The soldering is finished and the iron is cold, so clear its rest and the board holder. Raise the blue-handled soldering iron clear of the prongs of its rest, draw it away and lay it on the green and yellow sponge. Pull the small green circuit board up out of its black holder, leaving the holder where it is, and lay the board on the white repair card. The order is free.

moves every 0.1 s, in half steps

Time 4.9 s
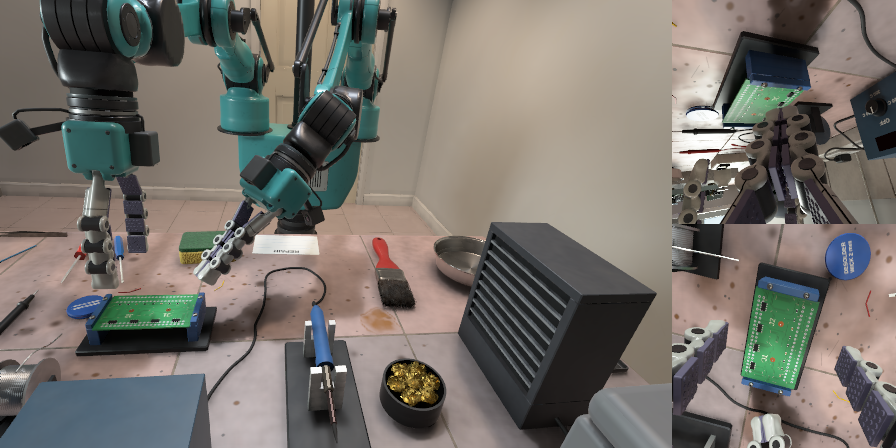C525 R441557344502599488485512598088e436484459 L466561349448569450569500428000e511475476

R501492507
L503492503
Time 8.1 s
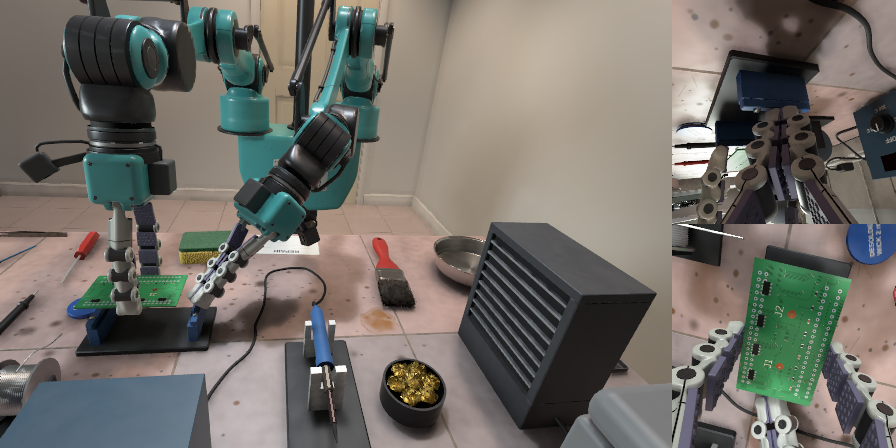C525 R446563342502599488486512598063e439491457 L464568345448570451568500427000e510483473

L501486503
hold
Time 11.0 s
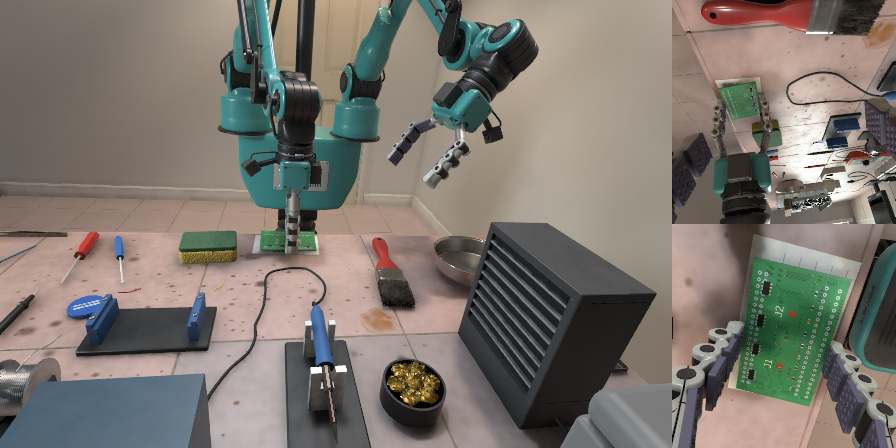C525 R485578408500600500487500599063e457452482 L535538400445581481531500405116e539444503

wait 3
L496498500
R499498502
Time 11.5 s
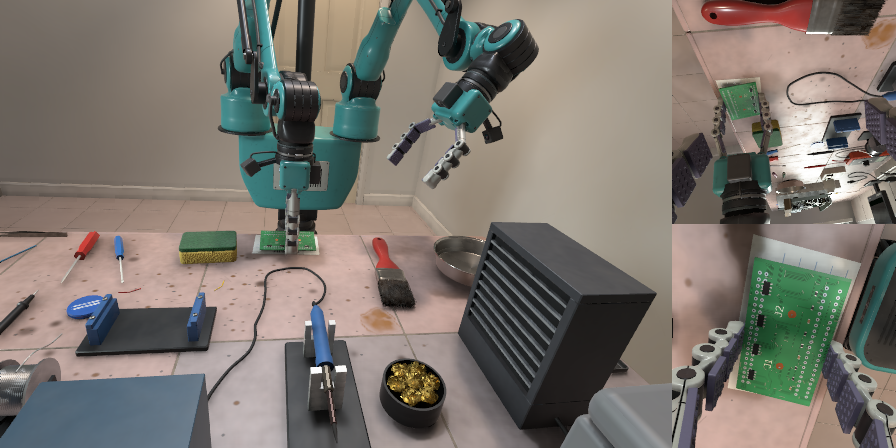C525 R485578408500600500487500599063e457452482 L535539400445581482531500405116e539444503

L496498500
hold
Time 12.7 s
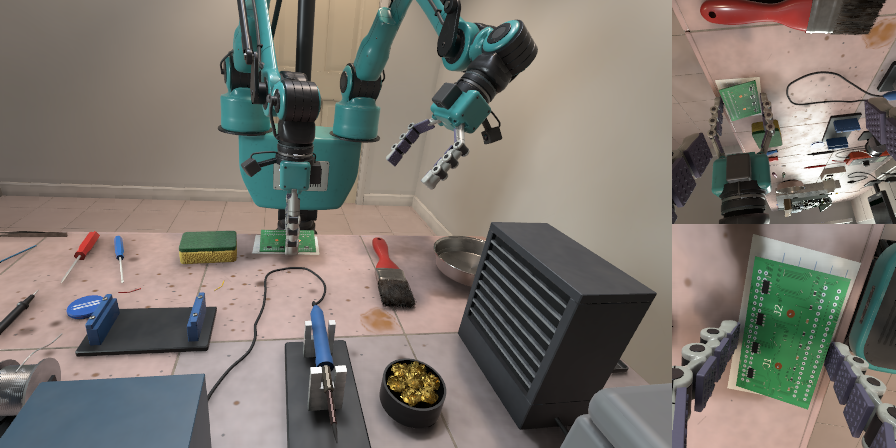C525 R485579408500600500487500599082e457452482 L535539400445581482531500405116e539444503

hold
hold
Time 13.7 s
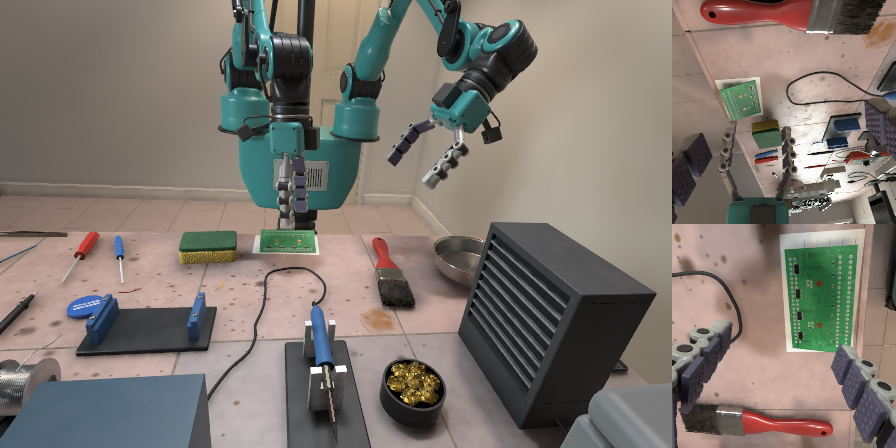C525 R487561399510599489520508598083e452445489 L535539400445581482531500405116e539444503

R514464430487544484500
R517470427485544483500
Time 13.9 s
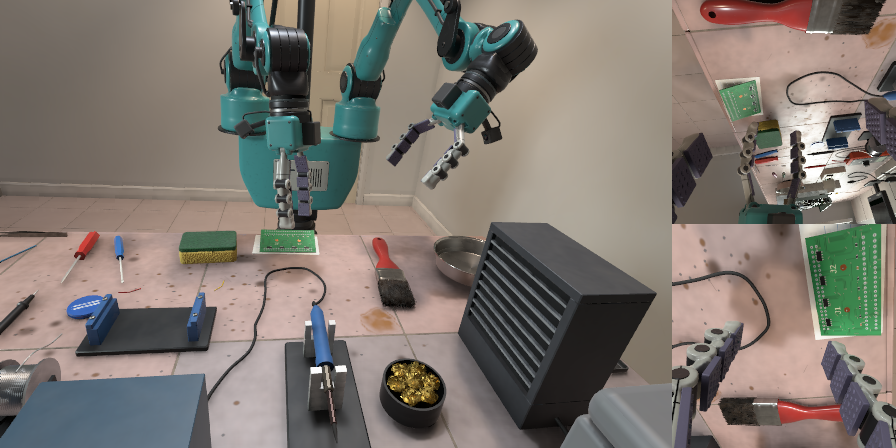C525 R489558393513598485533510594055e452445489 L535539400445581482531500405116e539444503

R517476427485544483500
R515478426485544483500
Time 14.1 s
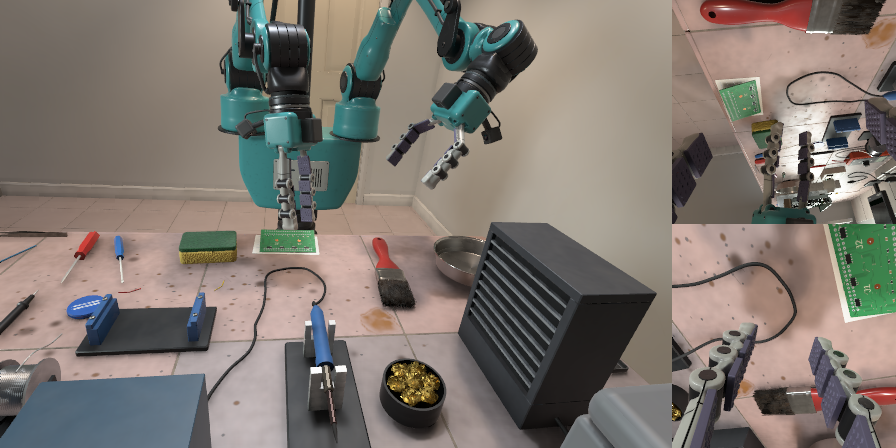C525 R490557386515597479546512588046e452446488 L535539400445581482531500405116e539444503

R516482424485544483500
R514484424485544483500
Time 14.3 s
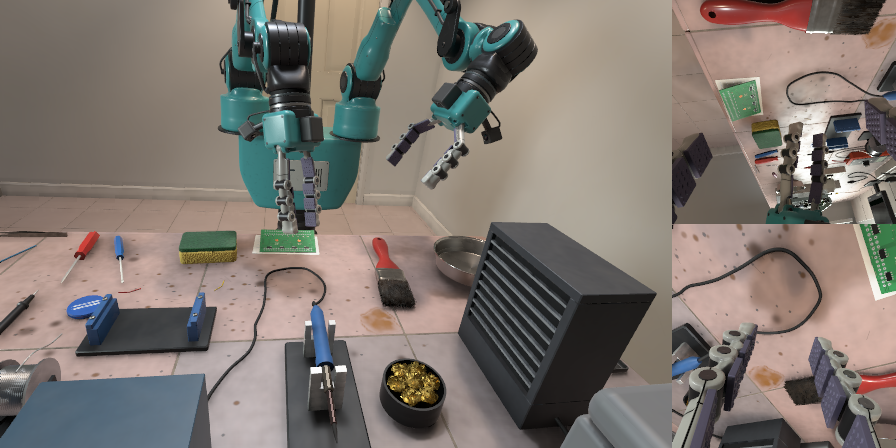C525 R491556381516595474555513583046e452447486 L535539400445581482531500405116e539444503

R514486424485544483500
R514488424486544481500
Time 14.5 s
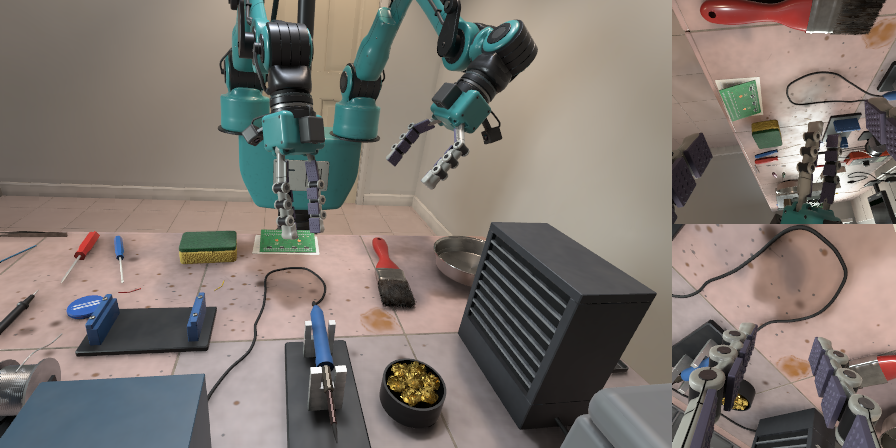C525 R493555375517593468566513574046e453449484 L535539400445581482531500405116e539444503

R516490424488544482500
R516492424487544484500
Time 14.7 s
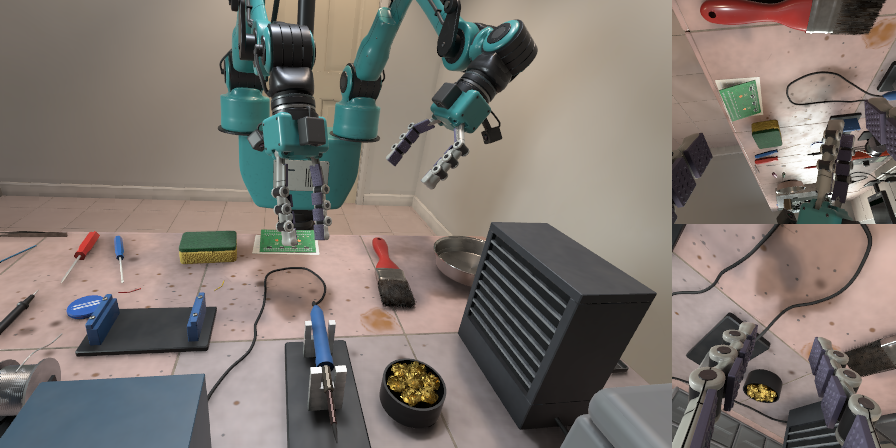C525 R495554366517591462578511562046e453452482 L535539400445581482531500405116e539444503

R516494424487544484500
R516496424485544483500
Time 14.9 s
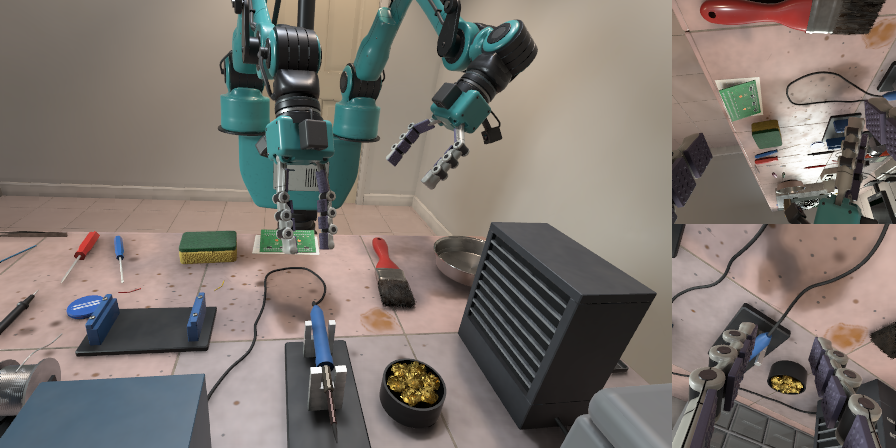C525 R496554359516589456586509550046e455455479 L535539400445581482531500405116e539444503

R516496424485544483500
R516498424485544483500
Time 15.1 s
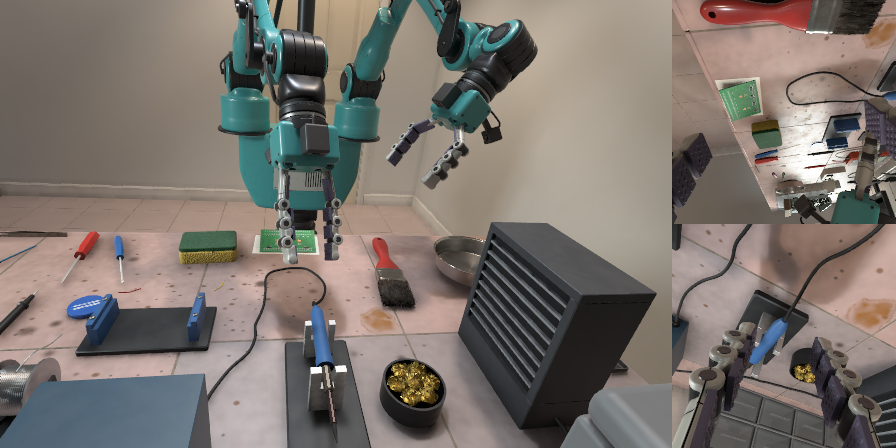C525 R497554353514586451592507538046e456458477 L535539400445581482531500405116e539444503

R515498426487544484500
R514498428487542484500
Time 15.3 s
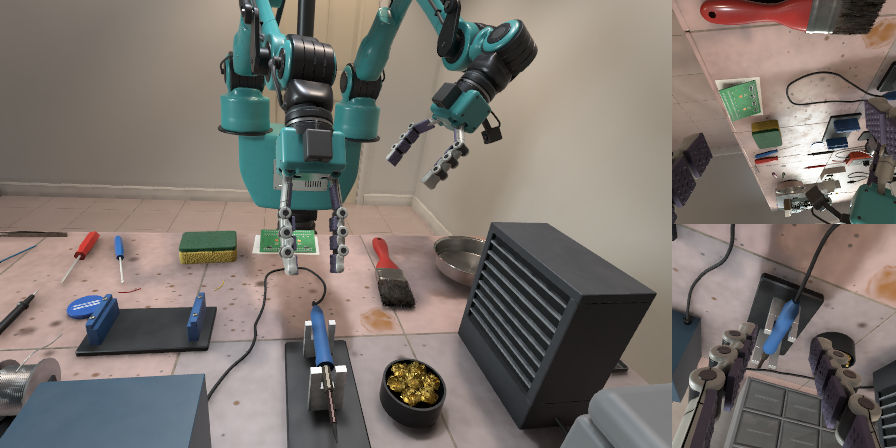C525 R499554346511584446597503525046e458462474 L535539400445581482531500405116e539444503

R510498444487534488500
R505496467492520493500
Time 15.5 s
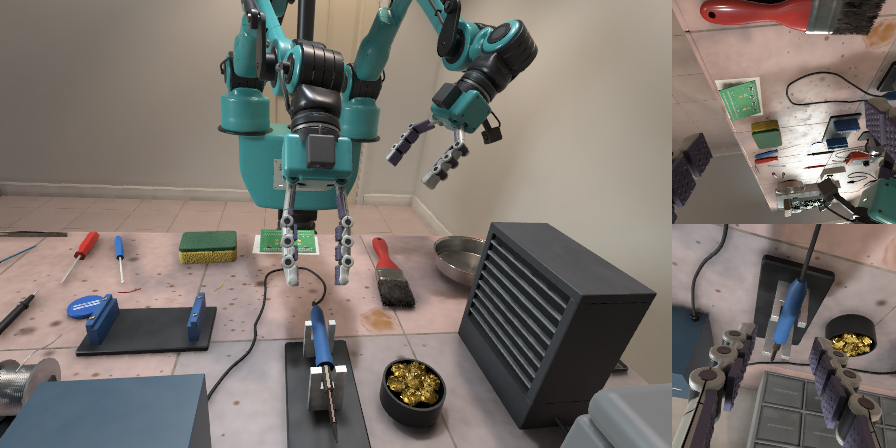C525 R500554342509582443599501517046e459466472 L535539400445581482531500405116e539444503

hold
hold
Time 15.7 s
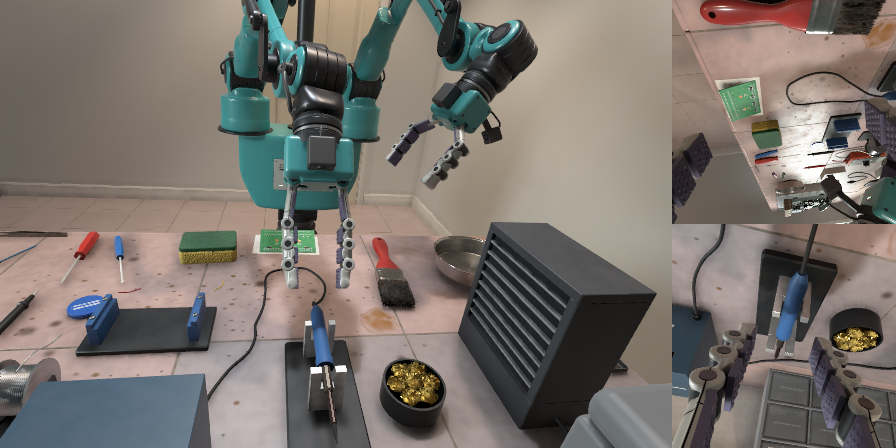C525 R500554340508581442599500513046e460467471 L535539400445581482531500405116e539444503

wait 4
R497498501
R496498498
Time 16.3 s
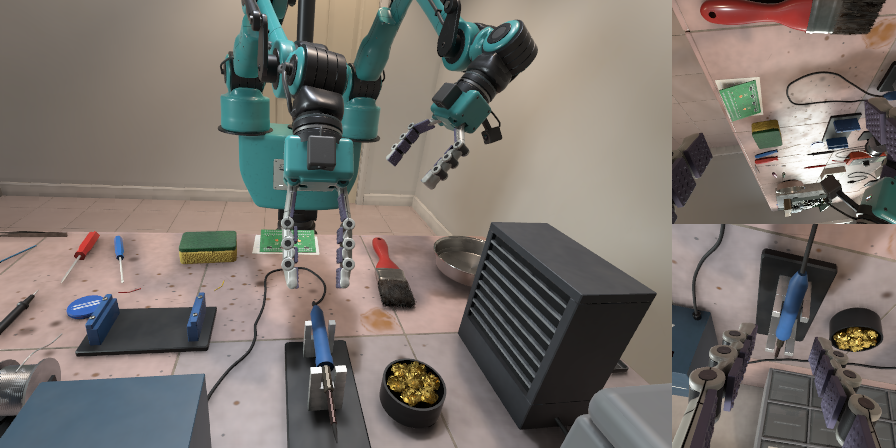C525 R500554340508581442599500514046e460467471 L535539400445581482531500405116e539444503

hold
hold
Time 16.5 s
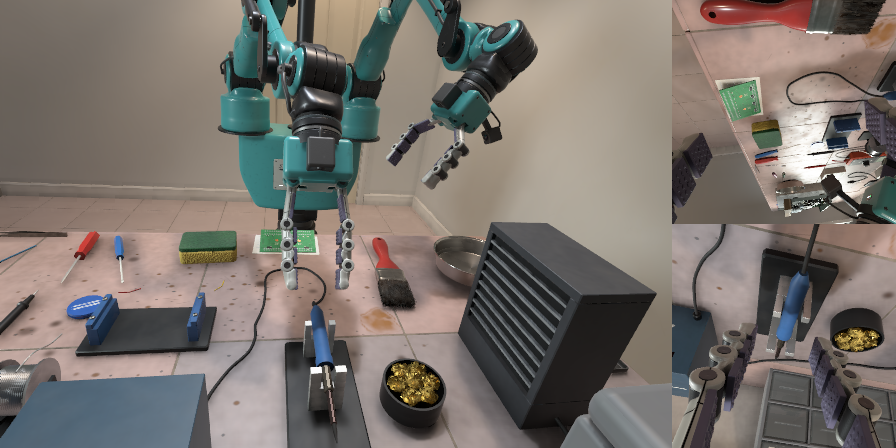C525 R500554340508581442599500514046e460468471 L535539400445581482531500405116e539444503

hold
hold
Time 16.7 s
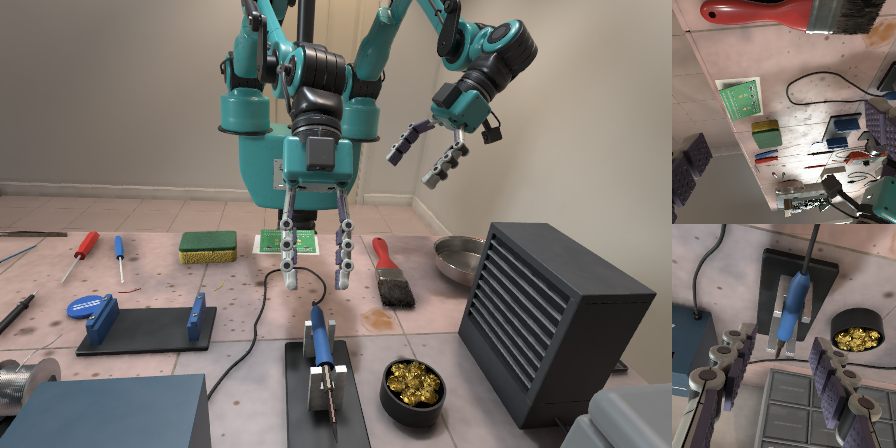C525 R500554340508581442599500514046e460468471 L535539400445581482531500405116e539444503

R506506470
R513516441
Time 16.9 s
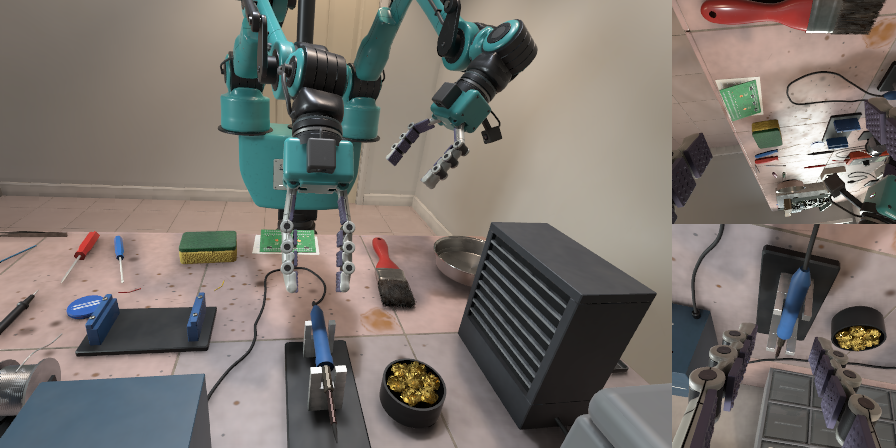C525 R500555337508581442599500514046e460469470 L535539400445581481531500405116e539444503

R517532423
R514544428
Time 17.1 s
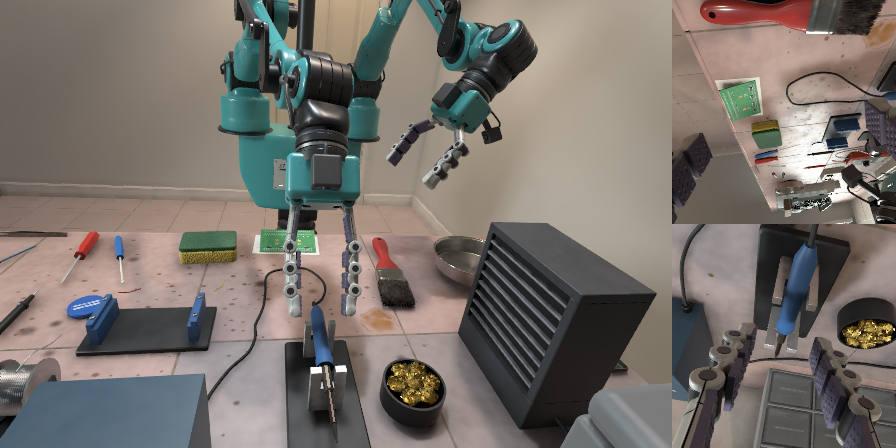C525 R502558330508581442599500514046e461478466 L535539400445581482531500405116e539444503

R508550454
R502552479497500501500
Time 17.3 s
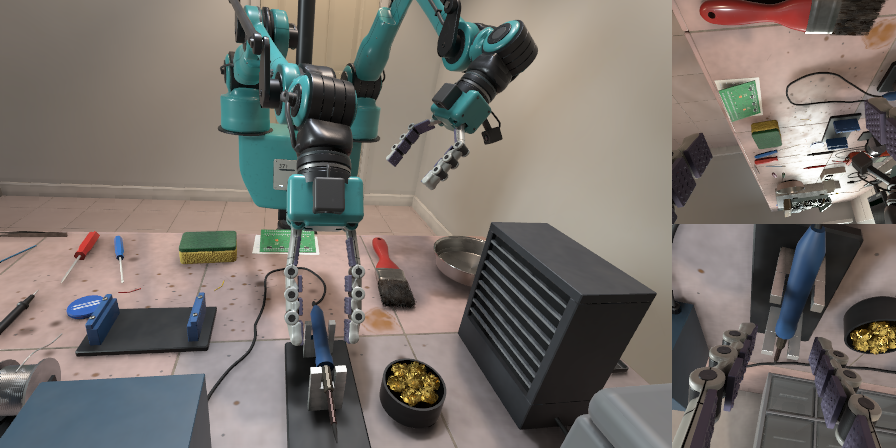C525 R503562326508581442599500514046e462488462 L535539400445581482531500405116e539444503

R500544496
R499532502
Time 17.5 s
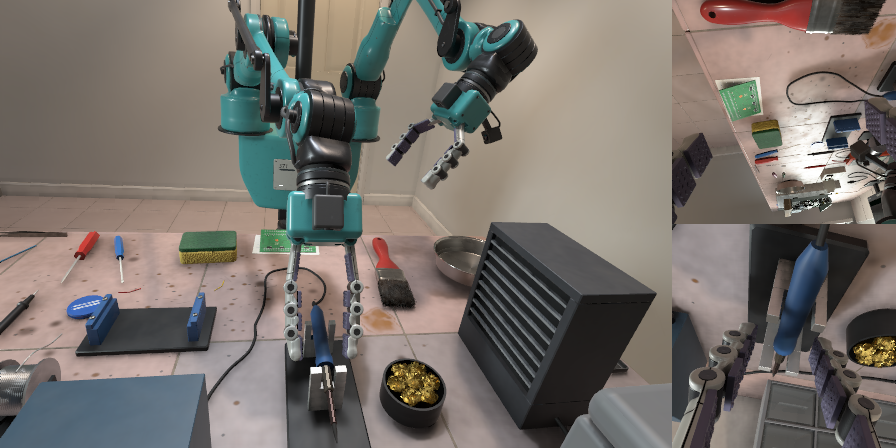C525 R503567326508581442599500514046e462492461 L535539400445581482531500405116e539444503

R499516502
hold
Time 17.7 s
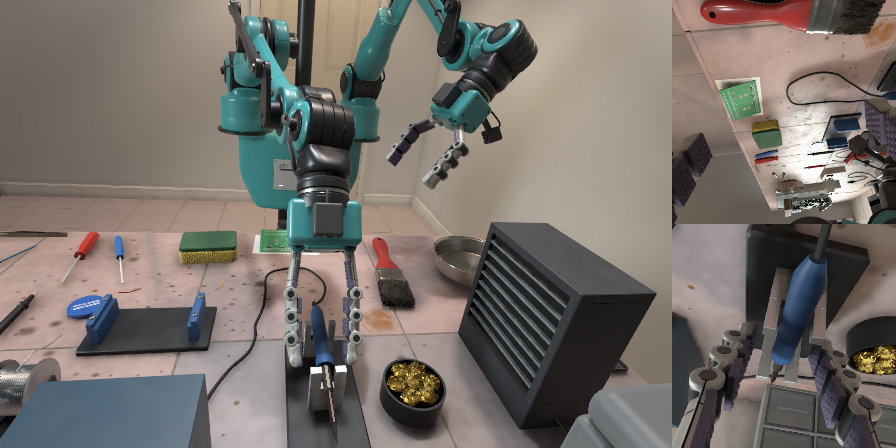C525 R503569326508581442599501514046e463493461 L535539400445581482531500405116e539444503

hold
R497496503500500500460
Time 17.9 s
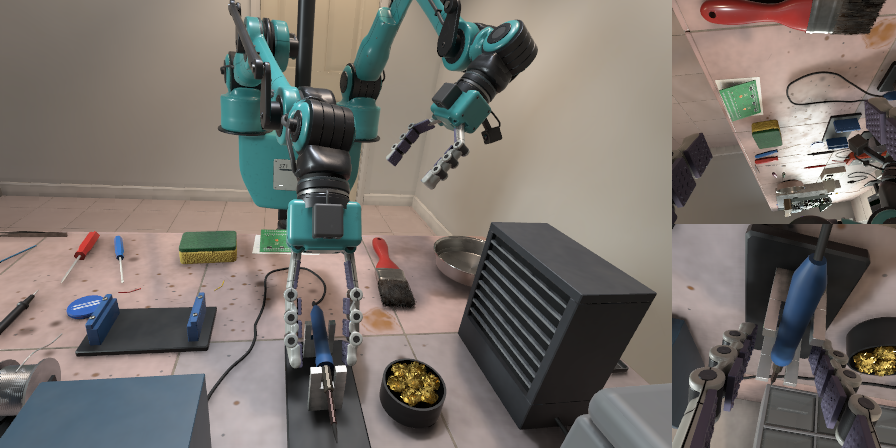C525 R503569326508581442599501514046e463493461 L535539400445581482531500405116e539444503

R497496503500500500460
R497496501500500500460
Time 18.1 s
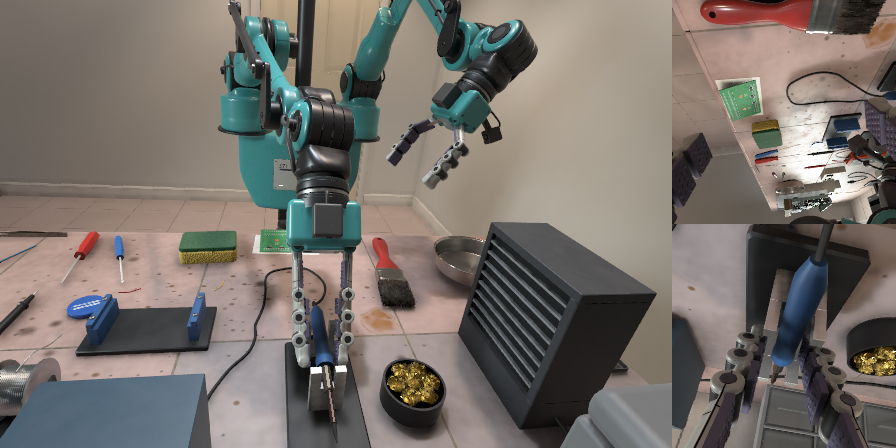C525 R503569326508581442599501514028e463493461 L535539400445581482531500405116e539444503

R499496502500500500472
hold
hold
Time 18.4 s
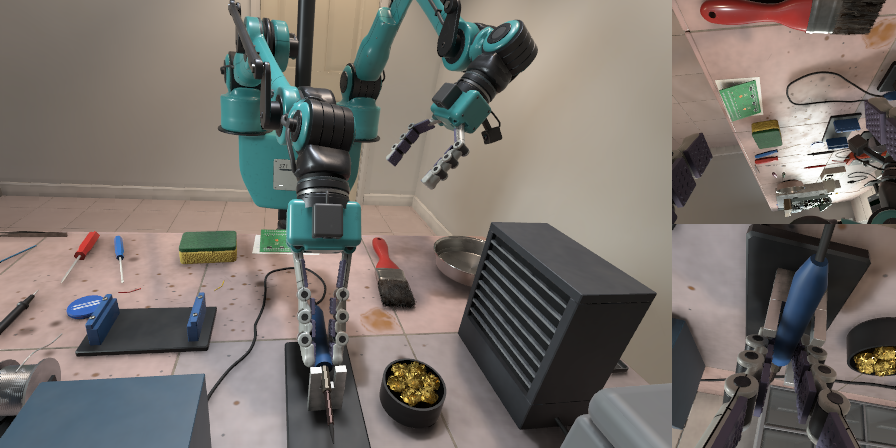C525 R503569326507581442599501514015e463493461 L535539400445581482531500405116e539444503

hold
hold
R497468501
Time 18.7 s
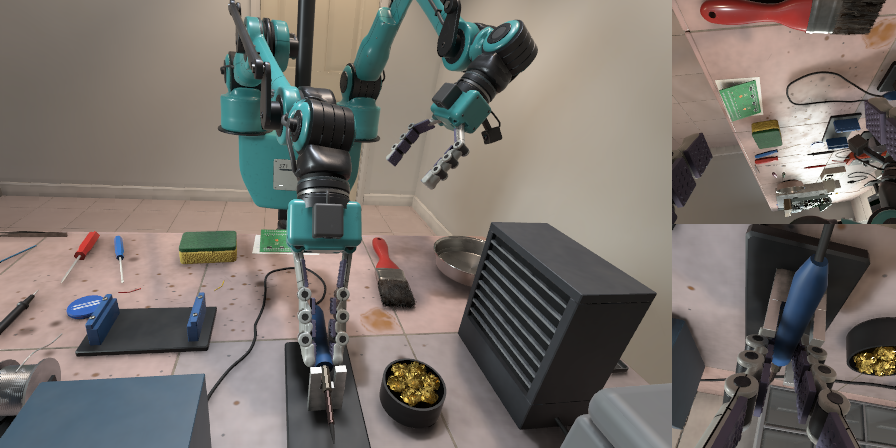C525 R503569326507581442599501514015e463493461 L535539400445581482531500405116e539444503

R496440505500502500500
R479420524500512500500
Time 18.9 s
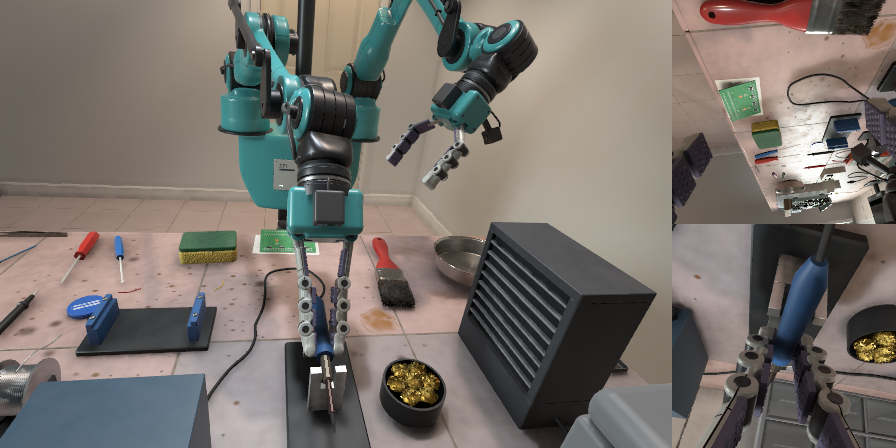C525 R503563326507581442599501513015e462491462 L535539400445581482531500405116e539444503

R461422549500524500500
R441444575498536499500
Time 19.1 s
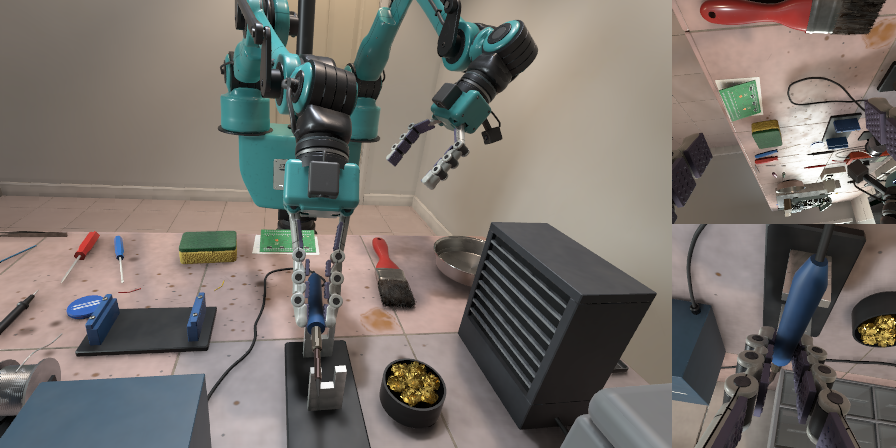C525 R499557330503581441600500505015e462482464 L535539400445581482531500405116e539444503

R428466592500544500500
R420486601500548500500
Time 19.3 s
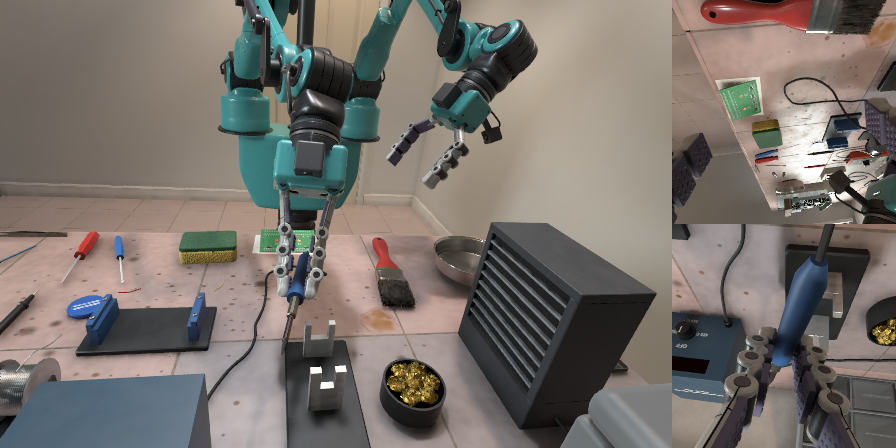C525 R493555338495580441600500492015e461472469 L535539400445581482531500405116e539444503

R417494602502550501500
R416498604502550501500
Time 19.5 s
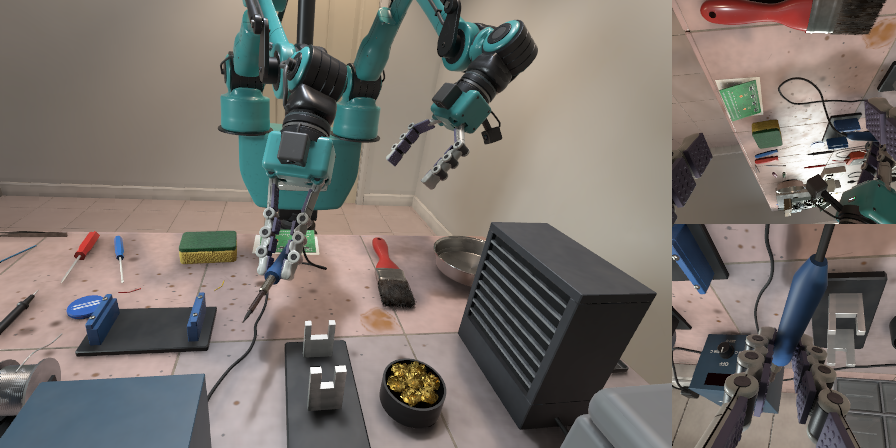C525 R488554345489580441598500482015e460464474 L535539400445581482531500405116e539444503

R416500604502550501500
R416500604502550501500
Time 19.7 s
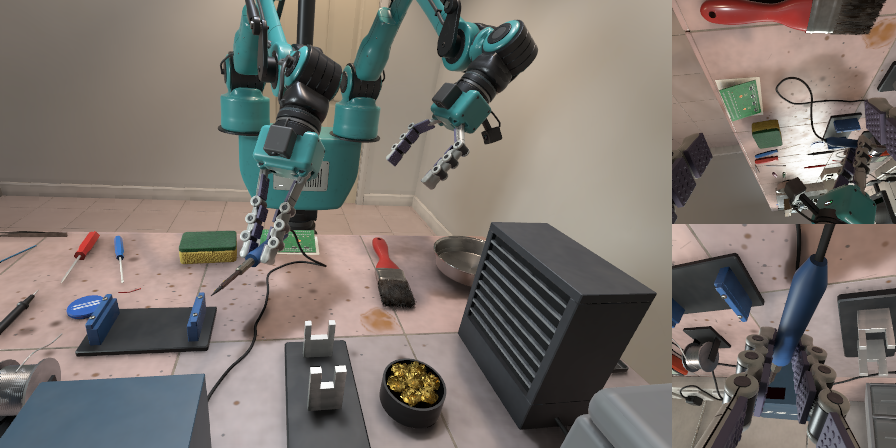C525 R479555356479580444593500464015e458458478 L535539400445581482531500405116e539444503

R416500604502550501500
R416500604502550501500
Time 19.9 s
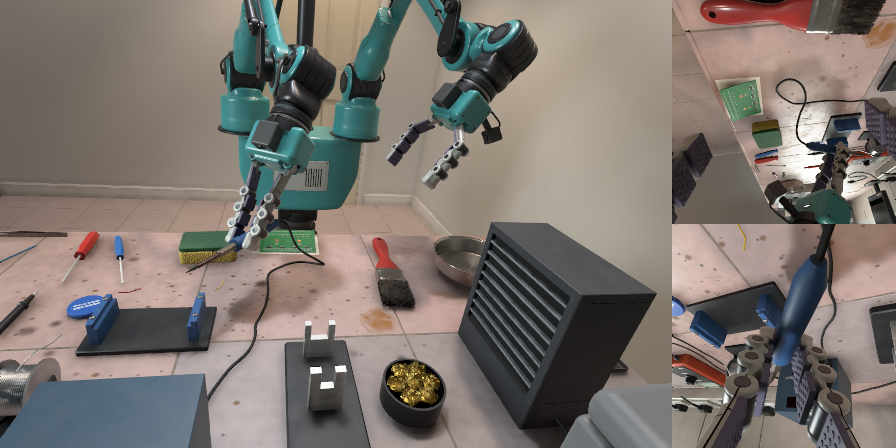C525 R472555364471580448587500451015e457454481 L535539400445581482531500405116e539444503

R416500604502550501500
R416504604502550501500
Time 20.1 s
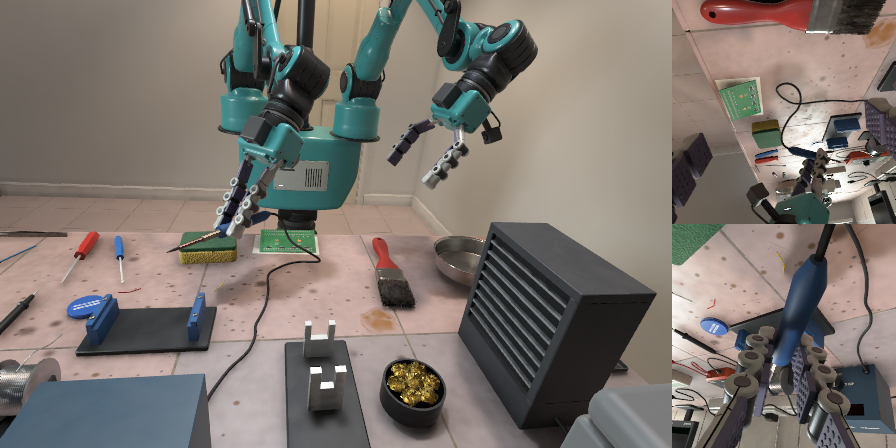C525 R467555371466581451582500442015e456450484 L535539400445581482531500405116e539444503

R419512603502550501500
R423526598500550500500
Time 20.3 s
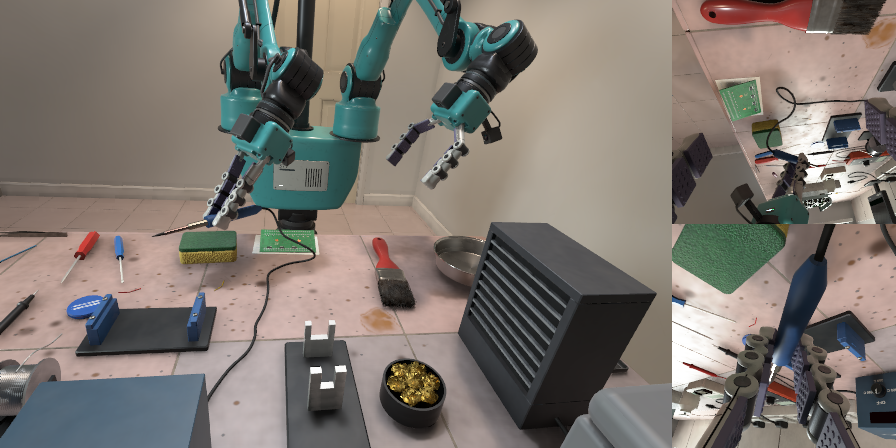C525 R458556382458581458570500428015e455448487 L535539400445581482531500405116e539444503

R429542588500548500500
R447558565502542501500
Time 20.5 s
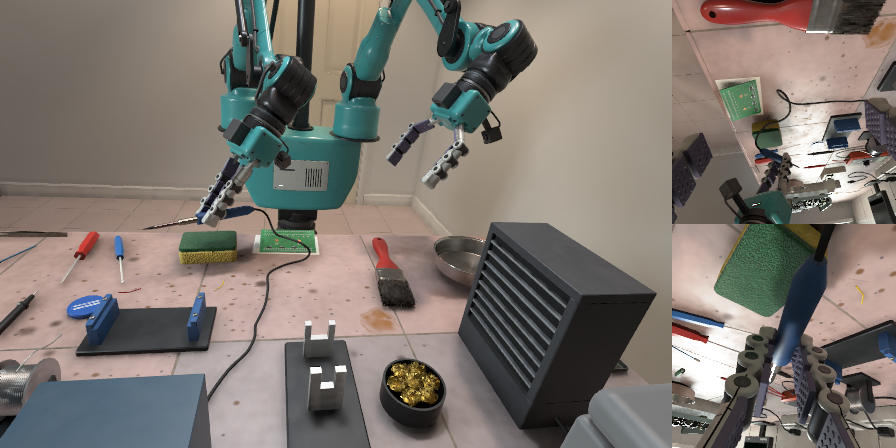C525 R452560389453580464559499420015e454447487 L535539400445581482531500405116e539444503

R468566541502532501500
R485560520502520501500
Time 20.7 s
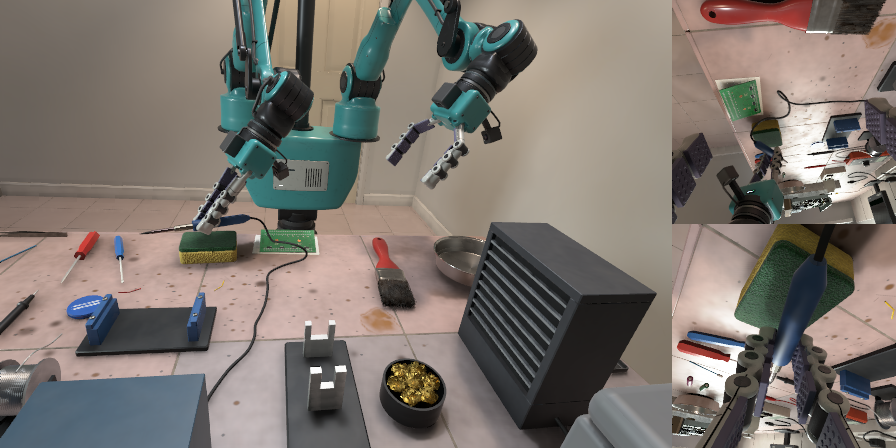C525 R450566392449580469552500414015e455449485 L535539400445581482531500405116e539444503

R494546508
R498526504
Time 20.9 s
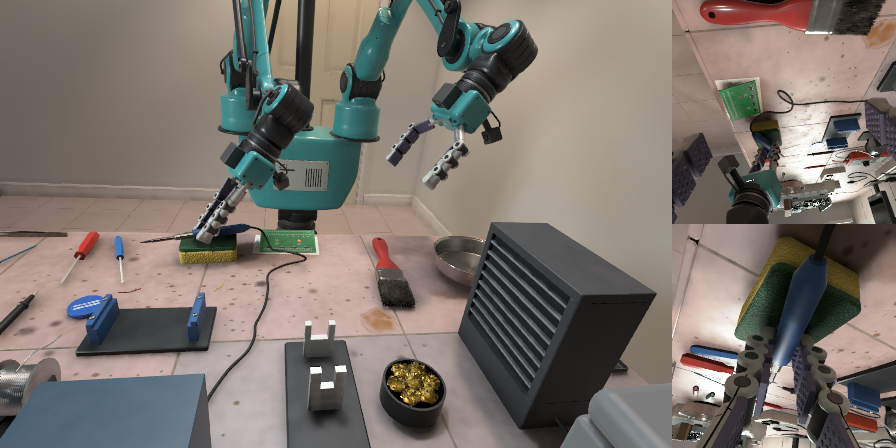C525 R449570392448580470550500413015e456452482 L535539400445581482531500405116e539444503

hold
R499502502501500498500
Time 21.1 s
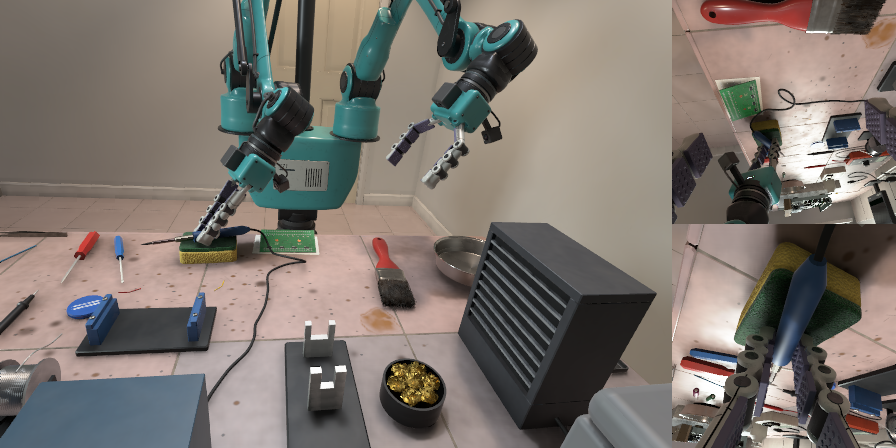C525 R449571393448580470550500413015e456453481 L535539400445581482531500405116e539444503

hold
hold
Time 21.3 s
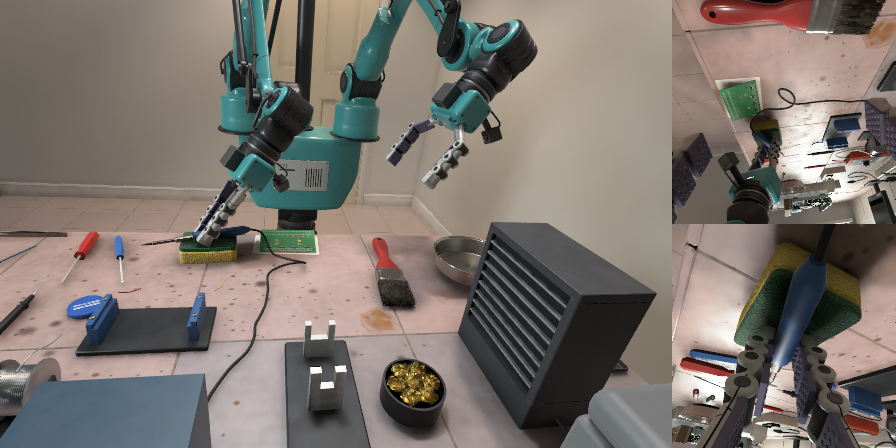C525 R449571393449581470550500413015e456453481 L535539400445581482531500405116e539444503

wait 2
R499500502500500500525
hold
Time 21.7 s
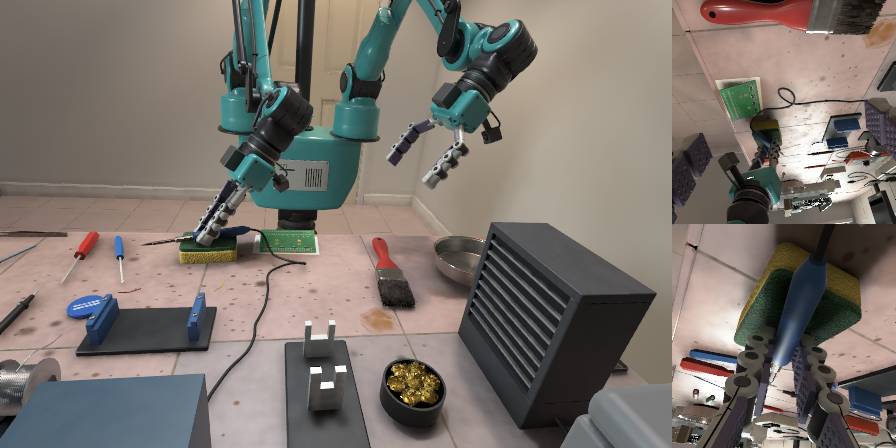C525 R449571393449581470550500413017e456453481 L535539400445581482531500405116e539444503

hold
hold
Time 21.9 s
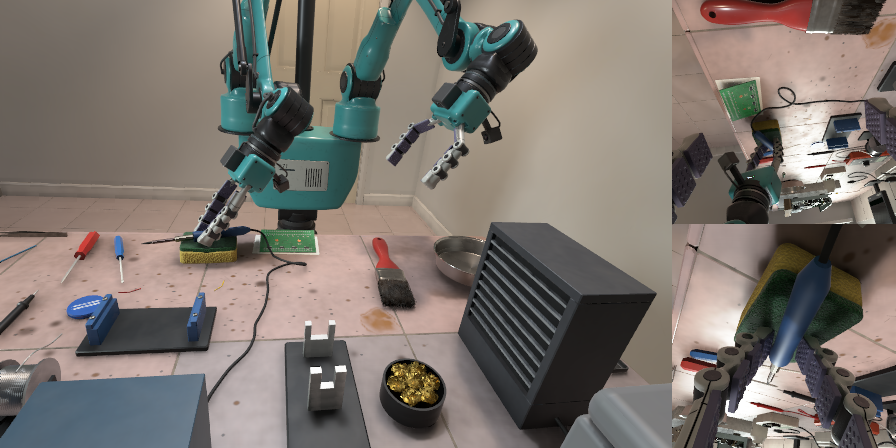C525 R449571393448580470549500413038e456453481 L535539400445581482531500405116e539444503

R500496500501500498497
R500476500
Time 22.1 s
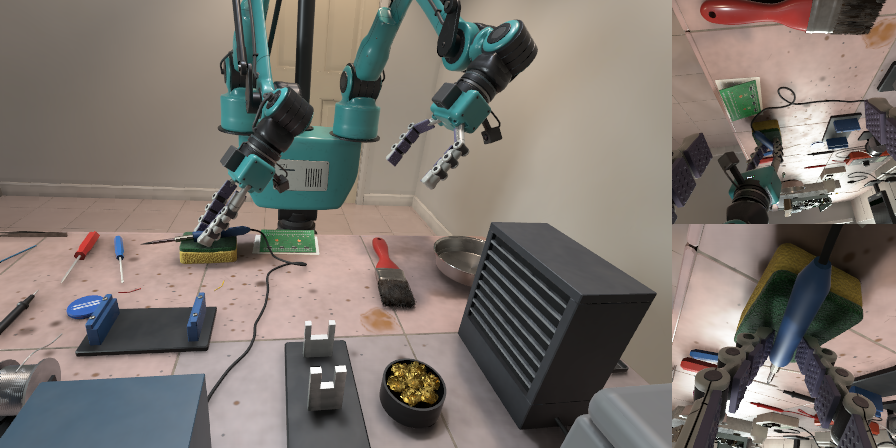C525 R449571393448580470549500413038e456453481 L535539400445581482531500405116e539444503

R500450500
R505422504
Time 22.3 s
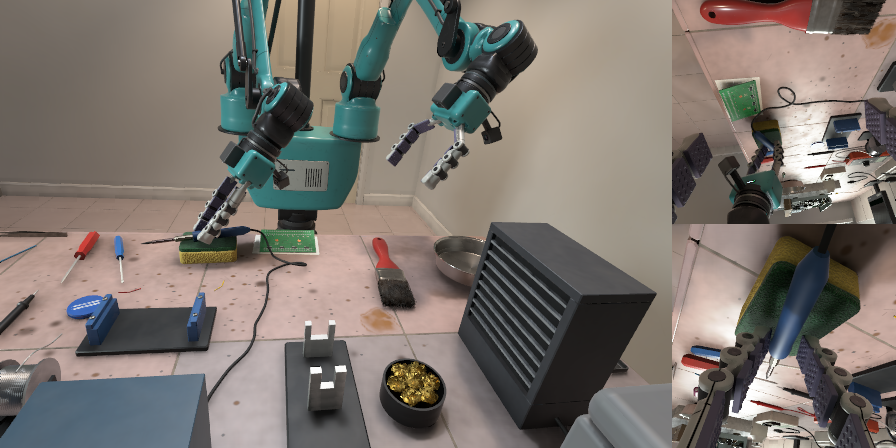C525 R449568392449581471549500413037e455451483 L535539400445581482531500405116e539444503

R510404508500500500540
R520398515499500502540
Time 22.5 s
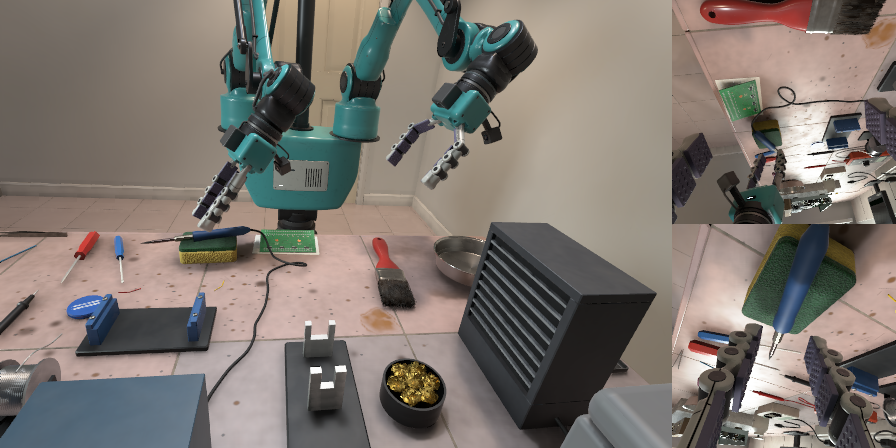C525 R450560393449581471549500413038e454447487 L535539400445581482531500405116e539444503

R529402518499500502540
R535412521499498502540
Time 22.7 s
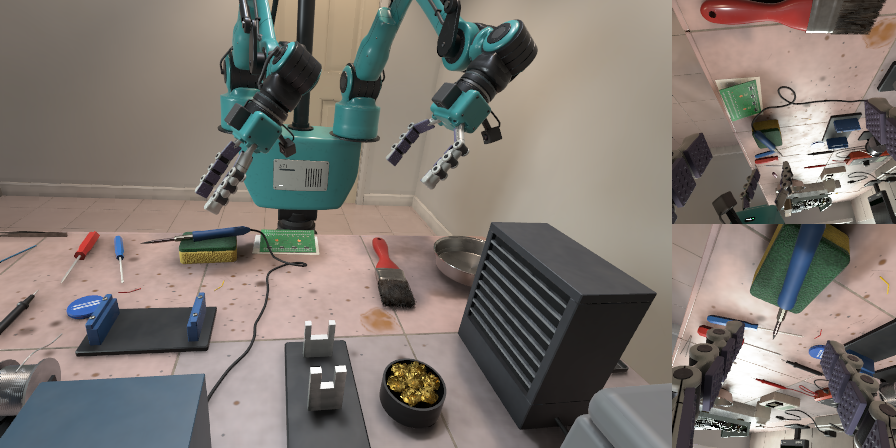C525 R452552394449581471549500413077e454443492 L535539400445581482531500405116e539444503

R533428520500498500539
R522452515
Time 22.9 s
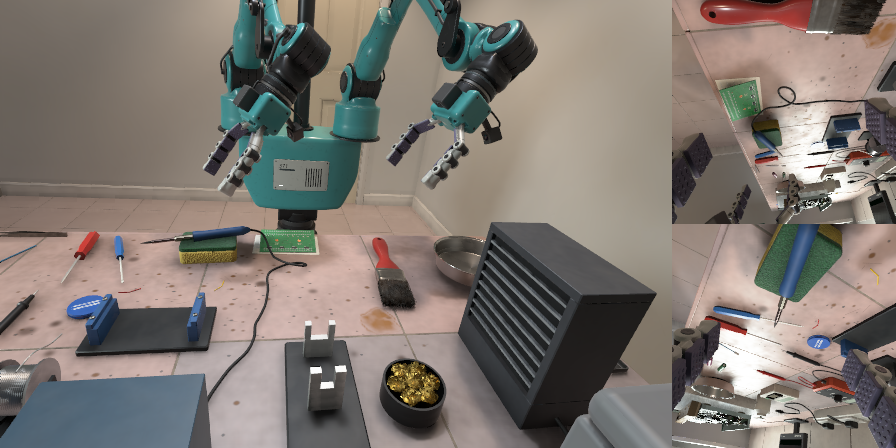C525 R456545396449581471550500413105e453440496 L535539400445581482531500405116e539444503

hold
hold
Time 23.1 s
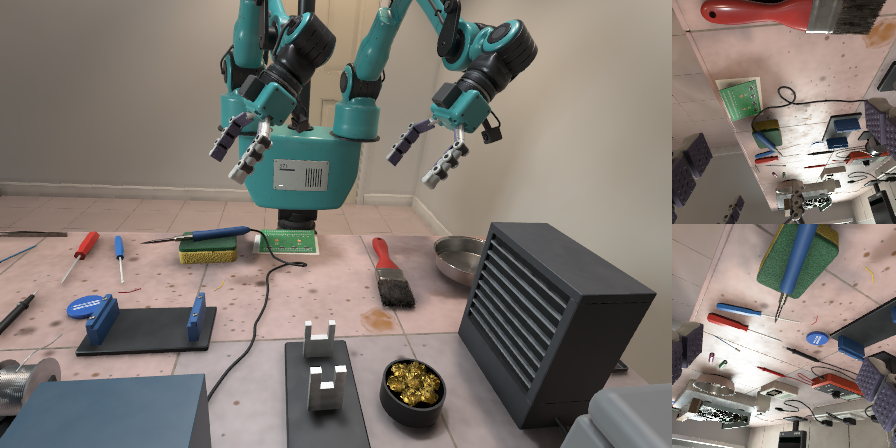C525 R457543397449581471550500413116e453439498 L535539400445581482531500405116e539444503

hold
hold
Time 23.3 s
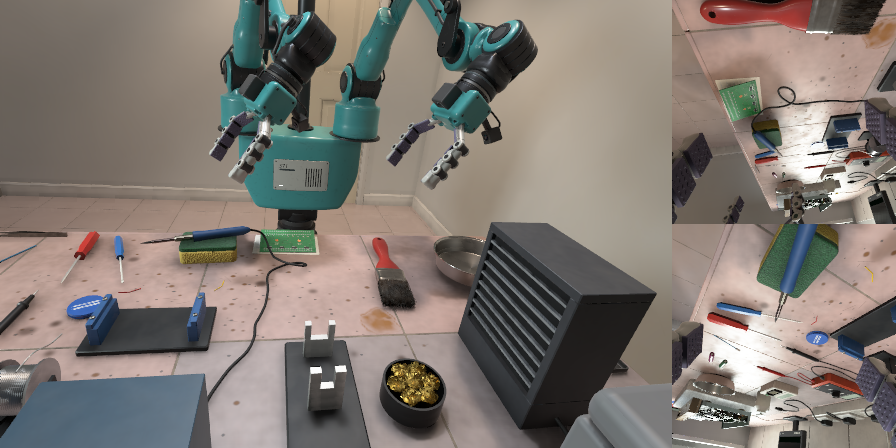C525 R457543397449581471550500413116e453439498 L535539400445581482531500405116e539444503

hold
hold
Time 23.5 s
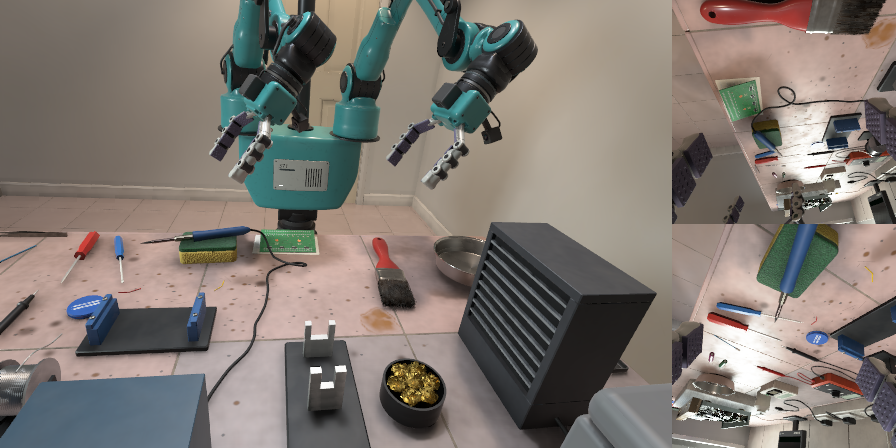C525 R457543397449581471550500413116e453439498 L535539400445581482531500405116e539444503

hold
hold
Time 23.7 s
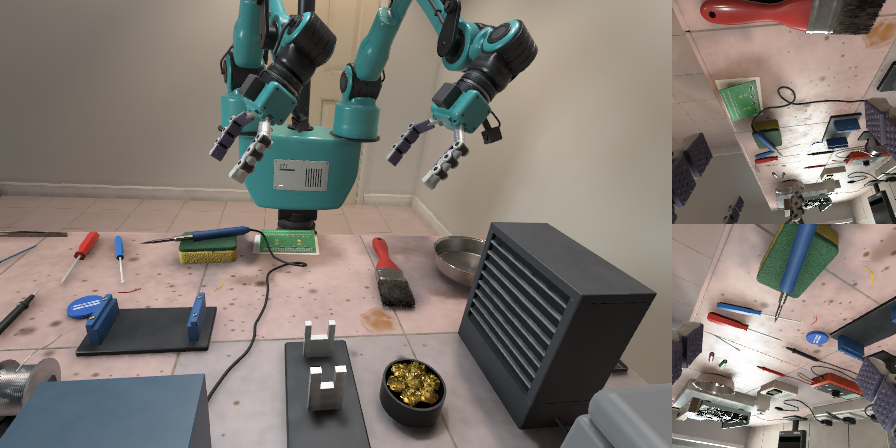C525 R457543397449581471550500413116e453439498 L535539400445581482531500405116e539444503

hold
hold
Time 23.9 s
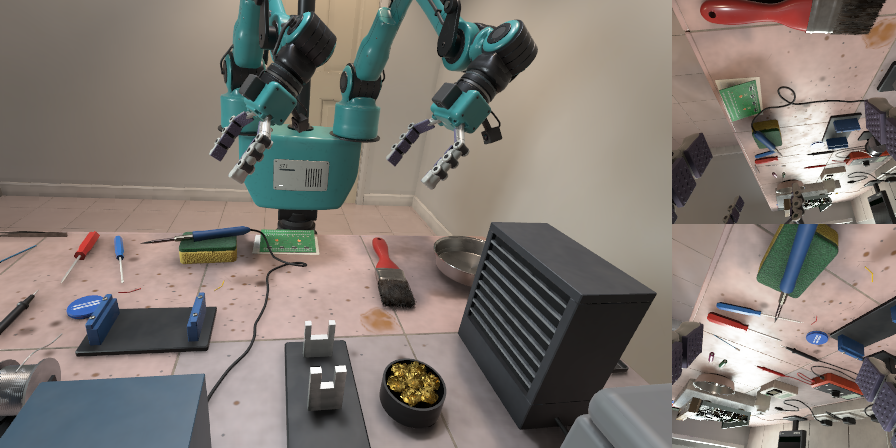C525 R457543397449581471550500413116e453439498 L535539400445581482531500405116e539444503

done
